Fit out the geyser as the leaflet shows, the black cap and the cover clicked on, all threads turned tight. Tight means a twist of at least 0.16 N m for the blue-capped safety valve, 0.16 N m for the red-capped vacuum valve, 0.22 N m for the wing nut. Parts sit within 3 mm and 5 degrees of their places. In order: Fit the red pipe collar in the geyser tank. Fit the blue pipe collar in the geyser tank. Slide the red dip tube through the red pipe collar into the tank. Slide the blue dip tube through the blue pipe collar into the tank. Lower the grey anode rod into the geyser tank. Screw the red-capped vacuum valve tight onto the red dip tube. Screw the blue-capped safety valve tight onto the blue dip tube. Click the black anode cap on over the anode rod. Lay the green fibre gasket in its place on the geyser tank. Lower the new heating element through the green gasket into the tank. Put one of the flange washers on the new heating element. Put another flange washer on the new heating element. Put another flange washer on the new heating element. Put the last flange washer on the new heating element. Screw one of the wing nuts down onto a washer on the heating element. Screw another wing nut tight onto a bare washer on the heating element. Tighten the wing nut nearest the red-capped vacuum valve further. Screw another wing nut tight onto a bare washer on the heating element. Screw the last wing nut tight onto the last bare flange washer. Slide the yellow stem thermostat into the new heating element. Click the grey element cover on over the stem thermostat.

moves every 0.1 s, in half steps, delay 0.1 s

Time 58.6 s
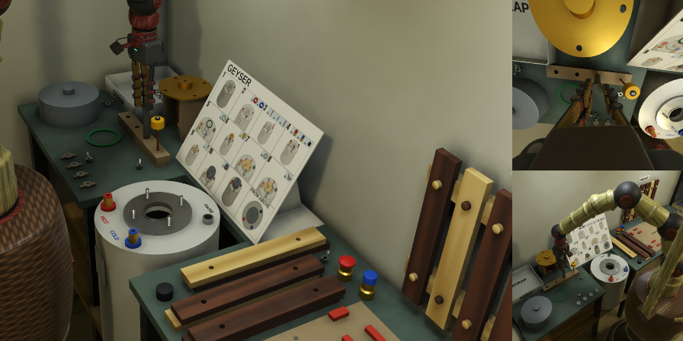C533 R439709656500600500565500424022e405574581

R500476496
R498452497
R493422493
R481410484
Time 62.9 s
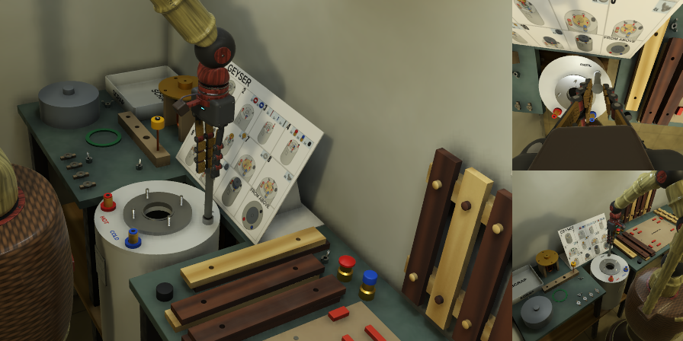C533 R487702568501600500565500424022e419559535

R498506497
R499514498
R499526498
R499538498
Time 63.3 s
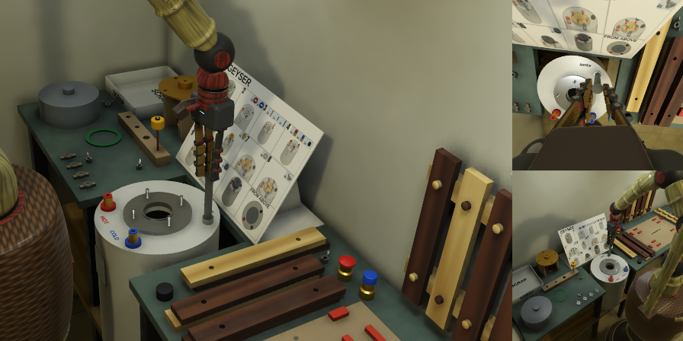C533 R487705568501600500565500424022e420560536

R498546497
R499548498
R498548497
R498548497
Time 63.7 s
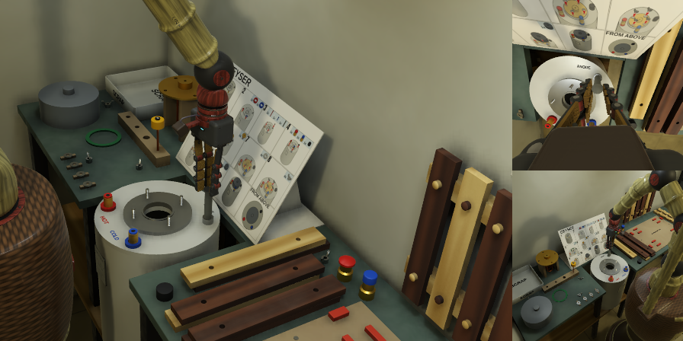C533 R487717568500600500565500424022e427566539

R498548497
R498550497
R499548498
R499536498
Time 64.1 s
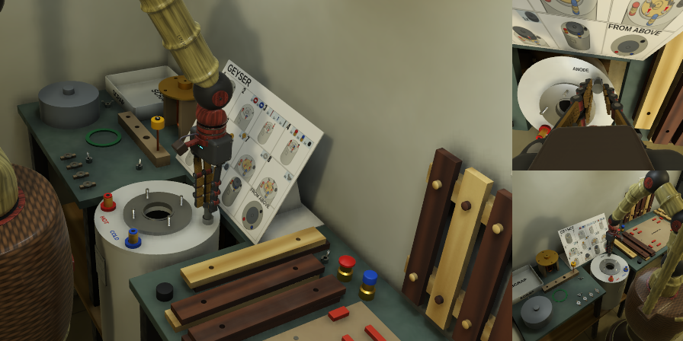C533 R487728568500600500565500424022e433572542

R499522498
R498508497
R498500497
hold
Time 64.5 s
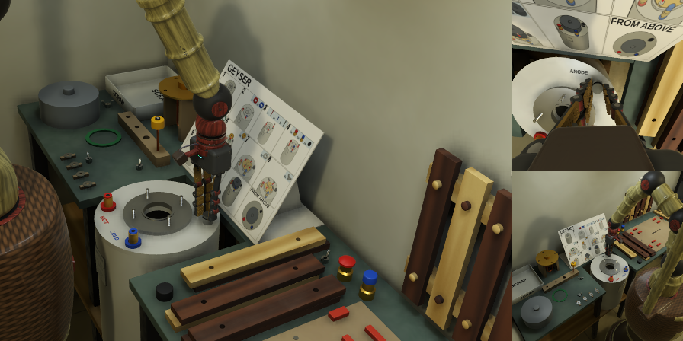C533 R487731568501600500565500424022e435574543

hold
R499498498500500500510
R499496498500500500508
hold
hold
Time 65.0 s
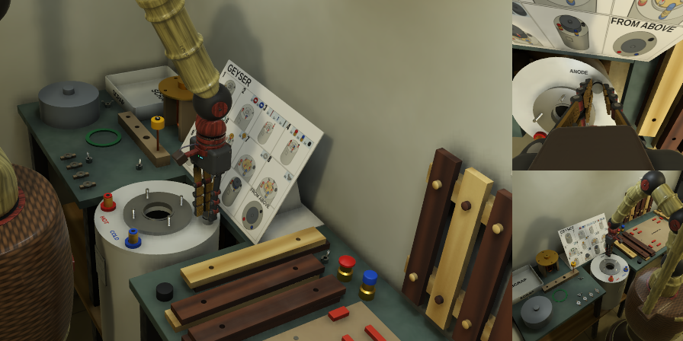C533 R487731568501600500565500424022e435574543

hold
hold
hold
hold
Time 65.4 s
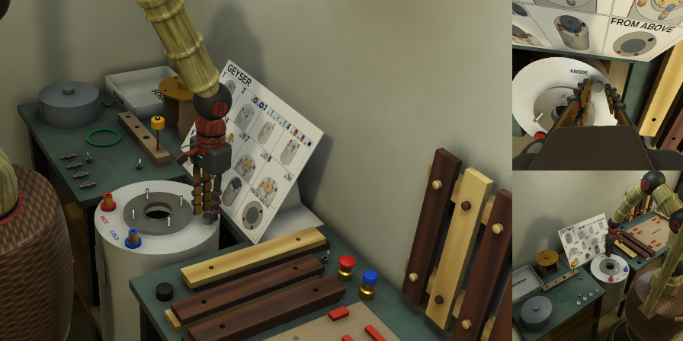C533 R487731568501600500565500424030e435574543

hold
hold
hold
hold
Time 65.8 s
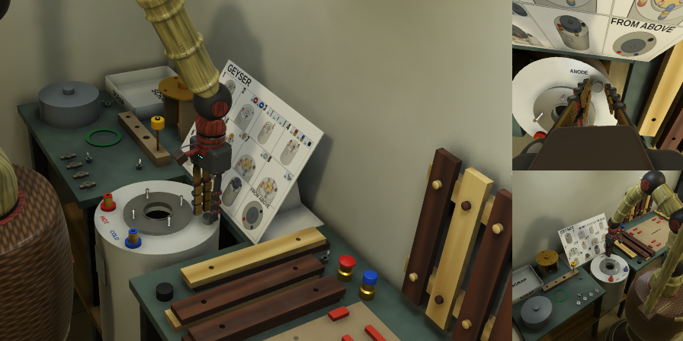C533 R487731568501600500565500424030e435574543

hold
hold
hold
hold
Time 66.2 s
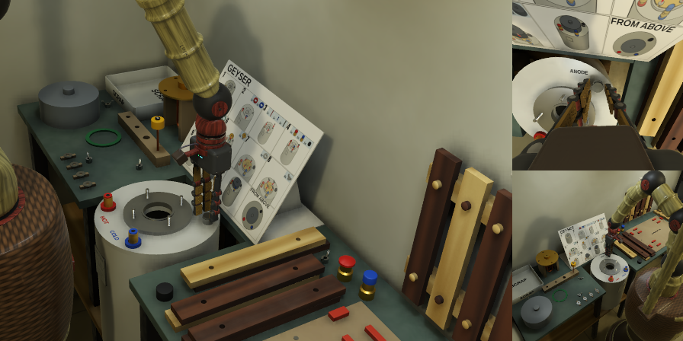C533 R487731568501600500565500424030e435574543

hold
hold
hold
hold
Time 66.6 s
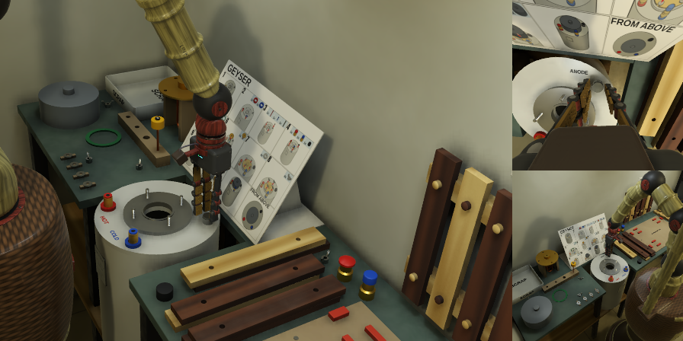C533 R487731568501600500565500424030e435574543

R503480493
R510462486500500500518
R531454467
R552458444
